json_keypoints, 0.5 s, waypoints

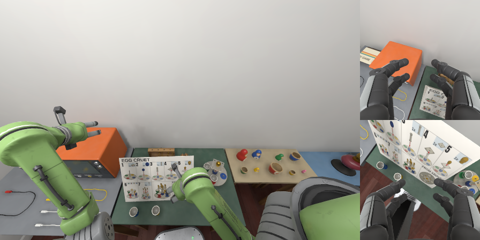R 294 -44 1084, 31 16 -94, 48 -88 0, 58, tips 18 -37 147, 18 37 147, -18 37 147, -18 -37 147. L 503 315 1305, 76 12 -64, 15 -99 0, 46, tips 18 31 146, 18 -32 146, -18 -31 147, -18 31 146. Base. Camera 107 -21 1680, 72 -11 -69, -16 -99 -1
{"right": {"points": [256.8, -63.9, 1196.0, 275.0, -9.6, 1083.5, 312.3, -78.6, 1083.6], "thumb": [18.4, -37.3, 147.0], "index": [18.4, 37.1, 146.5], "middle": [-18.4, 37.2, 146.8], "ring": [-18.4, -37.2, 146.6]}, "left": {"points": [411.8, 300.5, 1381.8, 507.8, 282.1, 1304.6, 497.6, 347.7, 1304.9], "thumb": [18.0, 30.9, 146.4], "index": [18.4, -31.5, 146.3], "middle": [-18.4, -30.6, 146.8], "ring": [-18.4, 30.9, 146.4]}, "base": [0.0, 0.0, 0.000]}

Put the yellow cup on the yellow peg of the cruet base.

{"right": {"points": [260.2, -57.9, 1196.3, 278.0, -4.4, 1083.3, 315.2, -73.1, 1083.7], "thumb": [18.4, -37.1, 147.0], "index": [18.4, 37.1, 146.3], "middle": [-18.4, 37.3, 146.7], "ring": [-18.4, -37.3, 146.5]}, "left": {"points": [415.7, 307.1, 1379.5, 511.4, 288.2, 1302.3, 501.4, 353.6, 1302.2], "index": [18.4, -31.6, 146.3], "middle": [-18.4, -30.7, 146.7], "ring": [-18.4, 31.1, 146.4]}, "base": [43.2, 49.8, 0.134]}
